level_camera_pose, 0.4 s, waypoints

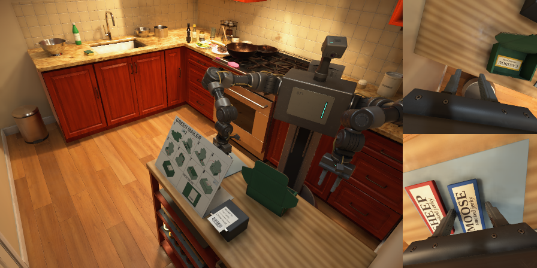R 131 903 1028, 0 100 1, 52 0 -85, 68. L 521 727 679, -13 98 -13, -72 0 70, 40. Base. Camera 924, 2 58 81, 100 -3 0
R533726507500600501552500415068 L630682420487598487428500570040 B500500500

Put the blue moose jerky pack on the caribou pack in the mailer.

R533726507500600501552500415056
